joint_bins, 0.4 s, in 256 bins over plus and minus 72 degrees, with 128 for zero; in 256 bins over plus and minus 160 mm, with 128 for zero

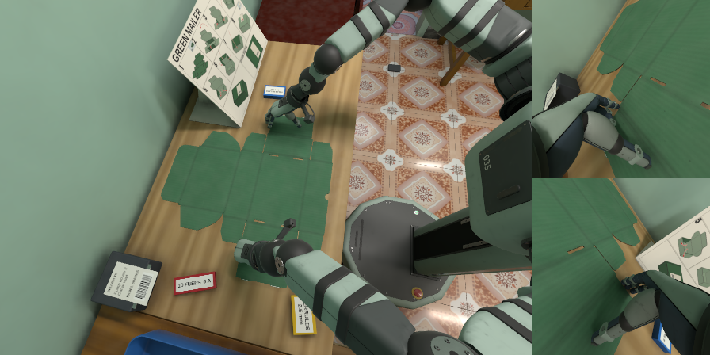R joints 111 31 48 89 42 5 -35, 589 -196 819, -13 0 -99, 99 7 -13, 81, tips 13 -10 103, 18 89 104, 4 90 105, -11 90 102. L joints 116 28 36 89 33 1 -32, 589 219 815, -14 1 -99, -99 7 14, 61, tips 13 11 103, 12 -89 104, 5 -37 63, -9 -34 56. Torso joints 657. Base. Camera 493 282 1510, 15 -37 -92, -97 -21 -7

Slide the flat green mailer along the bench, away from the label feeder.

129 130 127 129 128 128 127 255 128 128 128 128 128 128 128 128 128 128 128 128 128 127 129 129 129 129 130 189 128 128 128 128 129 128 128 128 128 128 128 128 128 128 128 128
